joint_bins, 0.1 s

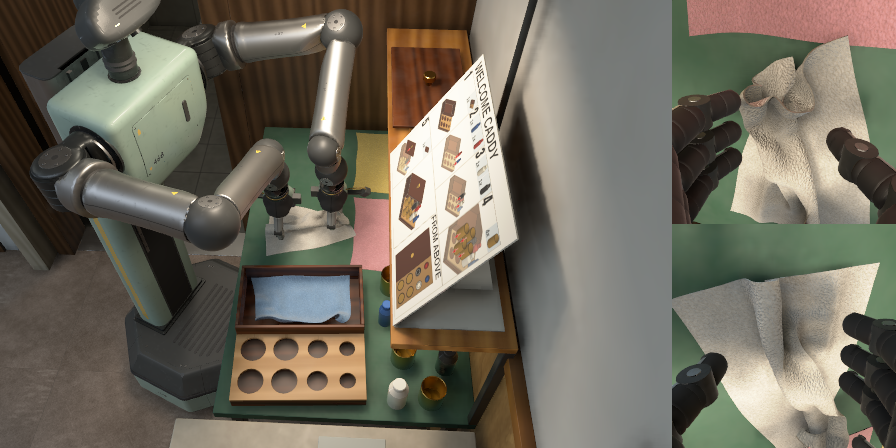R joints 98 3 -107 113 -59 2 85, 343 104 868, -10 21 -97, -39 89 23, 79, tips 0 -49 145, 23 47 147, 0 47 147, -23 47 147. L joints 108 23 -124 110 -73 11 -76, 453 185 865, -10 22 -97, 38 -89 -24, 59, tips 0 39 145, 23 -37 146, 0 -38 147, -23 -38 147. Torso joints 705. Base. Camera 908 -696 2065, -28 55 -78, 89 45 0

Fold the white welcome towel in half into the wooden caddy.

125 135 128 129 135 128 122 160 128 128 128 128 128 128 128 128 128 128 128 128 129 119 124 122 126 135 128 119 128 128 128 128 128 128 128 128 128 128 128 128 127 128 128 128
